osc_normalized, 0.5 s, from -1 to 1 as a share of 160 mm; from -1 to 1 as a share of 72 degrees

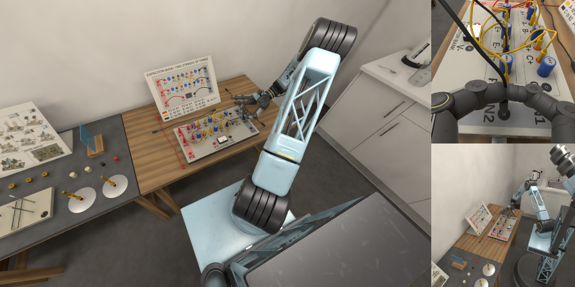R 559 -274 79, -2 88 -47, 100 3 2, 0, tips 0 -8 157, 30 126 155, 0 10 159, -30 127 155. Base. Camera 4 173 789, 51 -24 -83, -43 -90 0

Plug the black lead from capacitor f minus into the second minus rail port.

[0.006, -0.040, -0.049, -0.009, -0.024, -0.005, 1.00, 0.000, 0.000, 0.000, 0.000, 0.000, 0.000, 0.000, 0.000, 0.000, 0.000, 0.000, 0.000, 0.000, 0.000, 0.000]
